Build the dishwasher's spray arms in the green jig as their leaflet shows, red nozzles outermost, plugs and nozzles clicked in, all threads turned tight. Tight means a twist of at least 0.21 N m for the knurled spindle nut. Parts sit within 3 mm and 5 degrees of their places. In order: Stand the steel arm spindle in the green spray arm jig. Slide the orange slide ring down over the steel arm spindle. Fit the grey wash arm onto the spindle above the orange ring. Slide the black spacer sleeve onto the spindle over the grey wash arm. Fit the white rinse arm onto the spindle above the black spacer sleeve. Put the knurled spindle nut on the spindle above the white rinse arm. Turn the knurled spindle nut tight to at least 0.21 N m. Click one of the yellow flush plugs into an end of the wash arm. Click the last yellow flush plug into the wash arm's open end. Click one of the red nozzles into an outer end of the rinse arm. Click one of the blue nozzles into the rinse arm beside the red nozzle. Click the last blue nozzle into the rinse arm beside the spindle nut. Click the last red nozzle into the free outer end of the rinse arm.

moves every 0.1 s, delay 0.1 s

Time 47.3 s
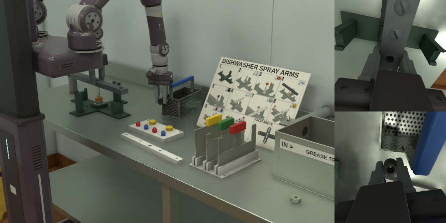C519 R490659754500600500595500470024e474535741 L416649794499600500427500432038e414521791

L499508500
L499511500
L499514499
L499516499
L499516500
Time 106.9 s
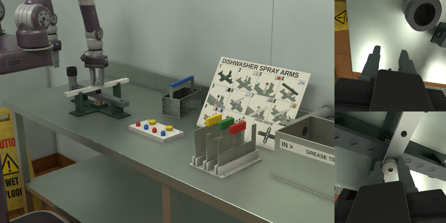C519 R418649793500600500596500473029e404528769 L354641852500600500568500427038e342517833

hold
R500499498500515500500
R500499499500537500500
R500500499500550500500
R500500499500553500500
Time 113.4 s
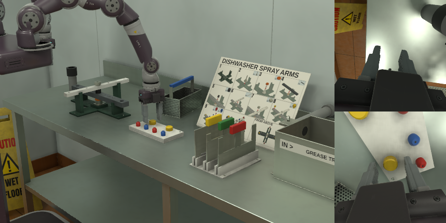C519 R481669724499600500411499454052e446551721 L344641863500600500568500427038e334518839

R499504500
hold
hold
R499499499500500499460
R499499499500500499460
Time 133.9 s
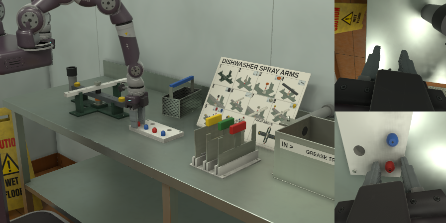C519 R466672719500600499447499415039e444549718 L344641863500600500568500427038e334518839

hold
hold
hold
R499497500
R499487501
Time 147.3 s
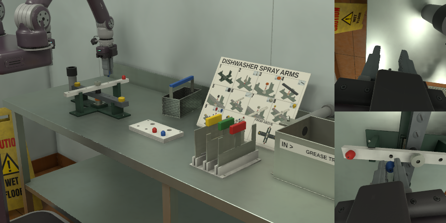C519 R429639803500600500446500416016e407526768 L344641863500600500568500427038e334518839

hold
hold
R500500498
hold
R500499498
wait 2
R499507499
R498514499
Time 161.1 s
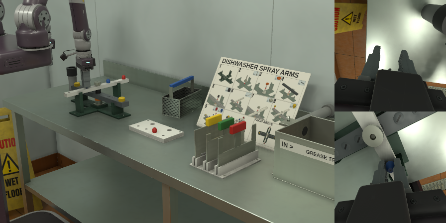C519 R406648783500600500547500412016e398524766 L344641863500600500568500427038e334519839

R500509498
R500506498
R500505498
R500501498
R500497498
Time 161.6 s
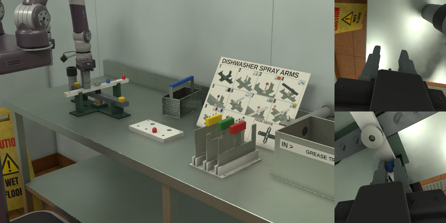C519 R406649783500600500547500412016e398525767 L344641863500600500568500427038e334519839

R500496498
hold
hold
hold
R500499499
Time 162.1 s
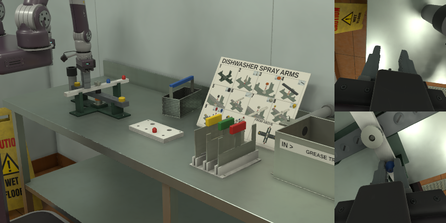C519 R406649783500600500547500412016e398524767 L344641863500600500568500427038e334518839

hold
hold
hold
R500499499
hold
hold
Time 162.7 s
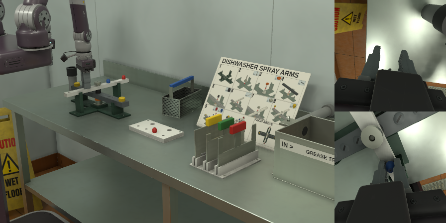C519 R406649783500600500547500412016e398525767 L344641863500600500568500427038e334518839

hold
R500499499500500500513
hold
R500499498500500500512
R501492497500501500500
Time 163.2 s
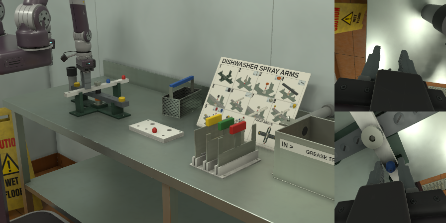C519 R406649783500600500547500412041e398525767 L344641863500600500568500427038e334519839

R504479496500502500500
R514475490500508500500
R527481481500516500500
R537492475500522500500
R541502472500525500500
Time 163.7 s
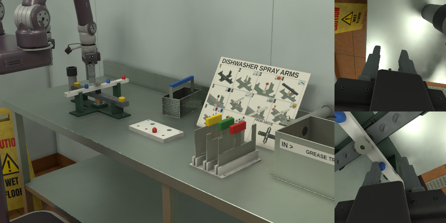C519 R415640777500600500531500405041e401517760 L344641863500600500568500427038e334519839

R542507469499525500500
R541509468499525499500
R540510467499524499500
R538510466499521499500
R537509464500516499500
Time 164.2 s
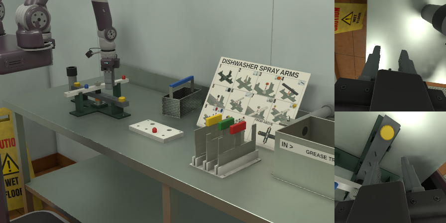C519 R437644761499600500485500401041e418521749 L344641863500600500568500427038e334519839

R537509463500511499500
R536510463499506499500
R534510462499503499500
R533509461
R532509459
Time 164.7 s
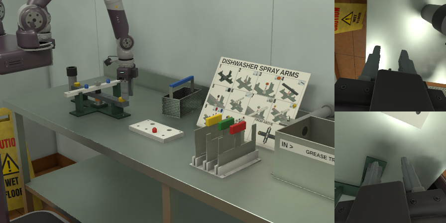C519 R457650741499600501471500404041e432527735 L344641863500600500568500427038e334519839

R530509459
R529510458
R528510457
R526510456
R525509458
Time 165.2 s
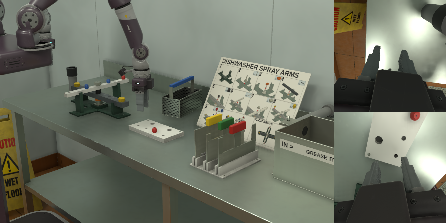C519 R472654721499600501471500404041e441535718 L344641863500600500568500427038e334519839

R522508460
R517506467
R512504476
R506503486
hold
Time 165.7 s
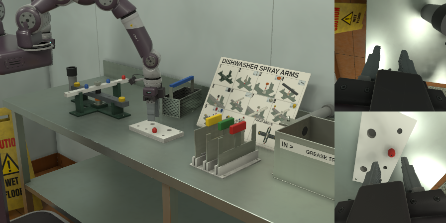C519 R483659701499600500471500404041e445543706 L344641863500600500568500427038e334519839

hold
R499499500
hold
hold
R499499501
hold
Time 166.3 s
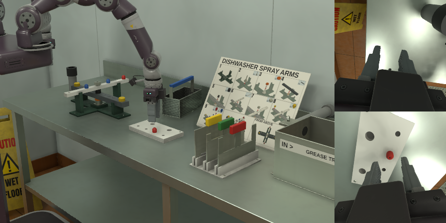C519 R483659700500600500471500404041e445544705 L344641863500600500568500427038e334519839

R498498500
hold
hold
R499508500
R499517500
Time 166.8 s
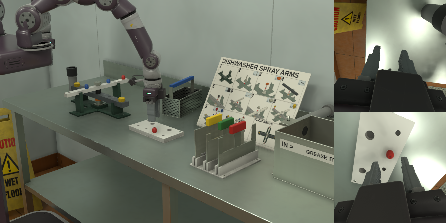C519 R483659701500600500471500404041e445544705 L344641863500600500568500427038e334519839

R499521500
R499521499500501499500
R499517499
R498512500
R498506500
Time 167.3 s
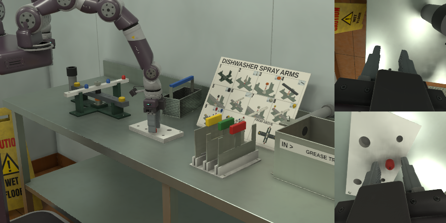C519 R483670701500600500470500405041e447553705 L344641863500600500568500427038e334519839

R499501500
hold
R500498500500500500460
R499499500500500500460
R499499500500500500460
hold
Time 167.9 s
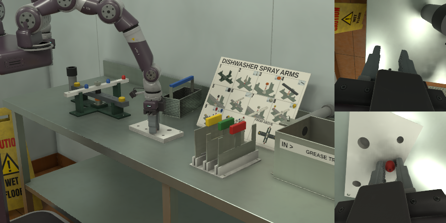C519 R483671701500600500470500405017e447555705 L344641863500600500568500427038e334519839

hold
hold
R499497500
R498486500
R494475502
R480471507500498500500
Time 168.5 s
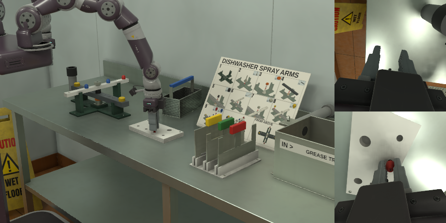C519 R483669701500600500470500405016e447553705 L344641863500600500568500427038e334519839

R466473512500497500500
R456480517500497501500
R452486520500497501500
R451489521501497501500
R451490522501497501500
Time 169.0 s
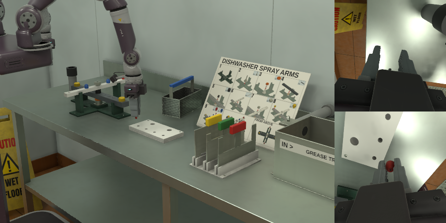C519 R462656709501600500475500403016e439535710 L344641863500600500568500427038e334519839

R452490524500497501500
R453489525500496501500
R454489526500496501500e478487524 Le500500501
R454490528500497501500e468489525 Le500500502
R455490529500497501500e461491526 Le500500502
